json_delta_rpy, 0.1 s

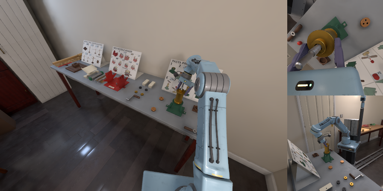R 647 21 191, -29 37 -88, 78 62 0, 64. Base. Camera 24 195 641, 75 9 -65, 12 -99 0

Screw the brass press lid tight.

{"arm": {"position": {"x": 0.4, "y": -1.7, "z": -0.3}, "rotation": {"roll": 0.0, "pitch": 0.0, "yaw": -3.2}, "grip": 0.68}}
